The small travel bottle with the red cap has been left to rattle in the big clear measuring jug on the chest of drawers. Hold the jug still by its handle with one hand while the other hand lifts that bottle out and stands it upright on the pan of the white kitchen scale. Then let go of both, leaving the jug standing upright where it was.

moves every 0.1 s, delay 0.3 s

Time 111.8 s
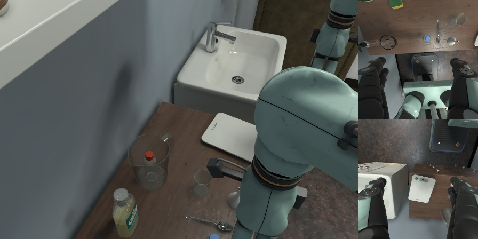C545 R596623413500600500464500407152t500408677i515590678m485590678e673545369 L528618301500600500536500593152t500592677i515409678m485409678e585547233

hold
R498500499t500504500i500497500m500497500 L501500501501503502500t500496500i500504500m500504500
R494500498500501500500t500507500i500493500m500493500 L502500502502508504500t500493500i500508500m500508500
R487500497500503500500t500510500i500490500m500490500 L504500503503513506500t500490500i500510500m500510500
R481500496500505500500t500510500i500490500m500490500 L505501504503515508500t500490500i500510500m500510500
R475501494500507501500t500509499i500490499m500490499 L505501506503516509500t500491500i500510500m500510500
R470501492500509501500t500507499i500490499m500490499 L506501507503517510500t500493500i500510500m500510500
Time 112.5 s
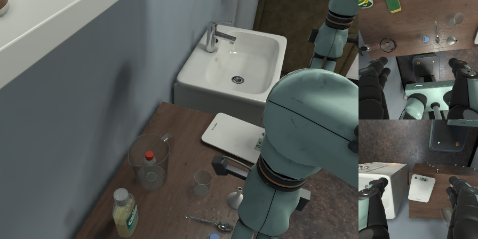C545 R595623412500600500463500407148t500414677i515585679m485585679e673545370 L528618302496600502543500590148t500586677i515416678m485416678e586547231

R464502491500511501500t500506500i500490500m500490500 L506501508502517510500t500494500i500510500m500510500
R459503489500514502500t500506500i500490500m500490500 L506501509502517510500t500494500i500511500m500511500
R459503489500515502500t500507500i500489500m500489500 L506502510501517510500t500493500i500511500m500511500
R461503489500515502500t500508500i500488500m500488500 L506502509501517510500t500493500i500511500m500511500
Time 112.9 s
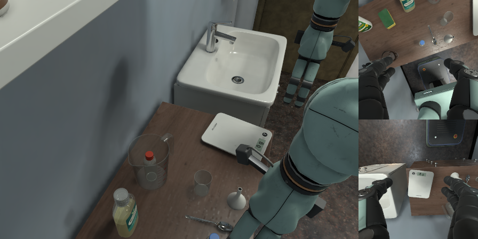C545 R581624409499600500450500413121t500426676i515570678m485570678e663547375 L531618305483598509566504575122t500574677i515430678m485430678e592545225

R463504490500516502500t500508500i500488500m500488500 L506502510500517510500t500492500i500511500m500511500
R465504490500516502500t500508500i500488500m500488500 L506502511499517510500t500492500i500511500m500511500
R467504490500515502500t500508500i500489500m500489500 L506502512499516510500t500491500i500511500m500511500
R468504491500515502500t500509500i500489500m500489500 L505503512499516511500t500491500i500512500m500512500
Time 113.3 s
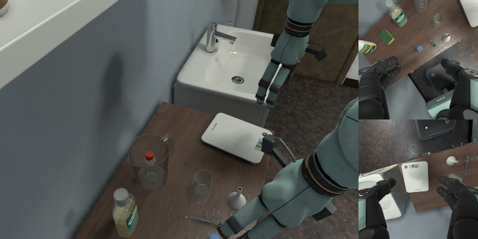C545 R564625405497600500432498427099t500435677i515556678m485556678e651550380 L533619309472595516581515556100t500566677i515443678m485443678e596544221

R469504491500516503500t500509500i500488500m500488500 L505503513498516511500t500491500i500512500m500512500
R470504491500516503500t500509500i500488500m500488500 L505503513497516511500t500491500i500512500m500512500
R472504492500516502500t500510500i500488500m500488500 L504503514497516511500t500491500i500512500m500512500
R473504491499515502500t500510500i500488500m500488500 L503503514496515511500t500490500i500512500m500512500
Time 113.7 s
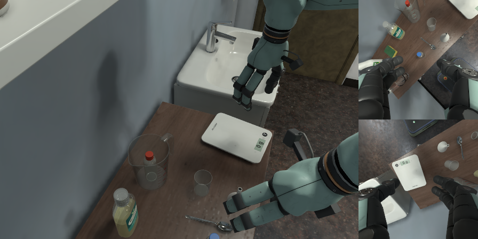C545 R550627401495600501417497445075t500445677i515543678m485543678e640554381 L535620315462590522589529535075t500555677i515457678m485457678e598543220

R473504491499515502500t500511500i500489500m500489500 L503504514496515511500t500489500i500512500m500512500
R474504492499515503500t500511500i500495500m500495500 L503504515495515512500t500489500i500511500m500511500
R475505492499516503500t500512500i500496500m500496500 L502504515495515512500t500489500i500506500m500506500
R475505492499516502500t500512500 L501504516495515512500t500489500i500504500m500504500
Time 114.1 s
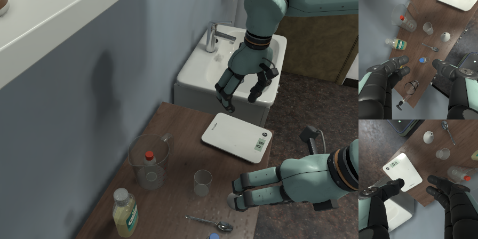C545 R538629398493600501406494465049t500457677i515528678m485528678e630557381 L536622321453584527588545513049t500543677i515471678m485471678e598543221

R476505493499516502500t500501500i500499500m500499500 L500505516494514512500t500489500
R476504492499515502500t500507498i500492498m500492498 L500505516493514512500t500494500
R477504493499515502500t500502500i500499500m500499500 L500505516493514512500t500493500
R478505492499515502500t500505500 L499505517493514512500t500497499i500502499m500502499
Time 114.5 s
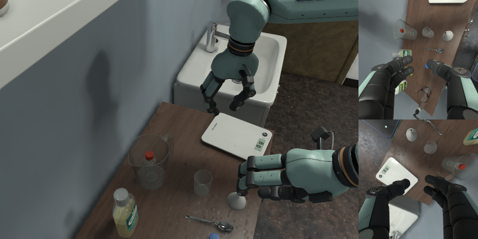C545 R527631394491600502401491488032t500470677i515525678m485525678e622560380 L537623328445577531579560490029t500529677i515478678m485478678e598543224

R478505493499516503500t500502500i500499500m500499500 L497506517492513512500t500494497i500505498m500505498
R479504493499516503500t500510497i500493498m500493498 L497506518492513512500t500498500i500501500m500501500
R480504493499516503500t500501500i500501500m500501500 L498505518492513512500i500499500m500499500
R480505492498515503500t500499501 L497506518491513512500i500498501m500498501
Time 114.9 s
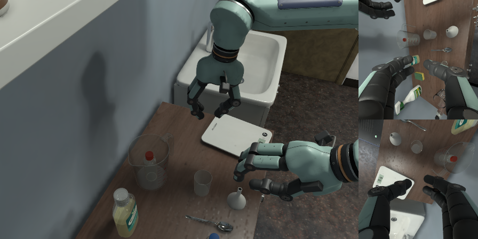C545 R519633392489599502401489508027t500473676i515523678m485523678e615563378 L536625334439572535566570471022t500524677i515479678m485479678e597543228

R480505493498515502500 L496506518491512512500
R480505494498515502500 L495507519491512512500
R481505493498515503500 L494507519490512512500
R482505493498516503500 L493507519490511512500
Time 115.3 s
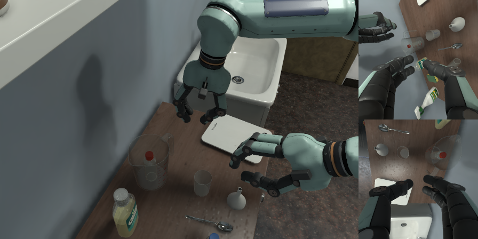C545 R509635389486599503407486534025t500475676i515523678m485523678e607568375 L535628343434564538543575449020t500522677i515480678m485480678e594544238

R482504493498516503500 L493507520489511512500
R482505493498515503500 L492508520489511512500
R483505494498515503500 L491509519489511512500
R484505494498515503500 L492509520489511512500
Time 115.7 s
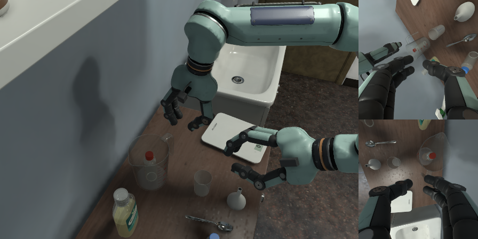C545 R502637386484599503416484552026t500475676i515523678m485523678e602570373 L532631350430559540522572434020t500522677i515479678m485479678e593545245

R484504494498515503500 L491509521488510512500
R484505494497515503500 L489510521488510512500
R485505494497515503500 L489511521488510512500
R485505494497515503500 L488512522488510511500
